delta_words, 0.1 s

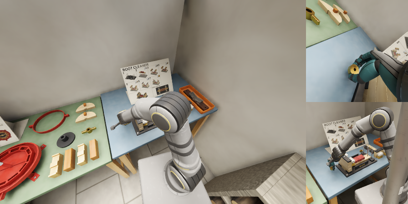R -199 620 381, 0 100 -1, -42 0 91, 23, tips 13 21 104, 20 57 105, 6 56 105. Base. Camera 658, 0 74 68, 100 0 0

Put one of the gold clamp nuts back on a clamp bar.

R right 3 up 54 near 3 tipaway 0 close 14t502518495i498489497m500491497 B500500500
